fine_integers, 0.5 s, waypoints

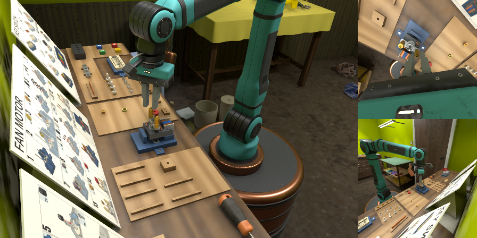R 600 107 112, 0 0 -100, 59 -81 0, 16. Camera 964 728 565, -49 -66 -57, -82 56 7
59990,10739,11164,-29840,-9790,-9,1647

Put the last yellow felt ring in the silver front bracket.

60705,446,11783,-29713,-10268,-34,2347
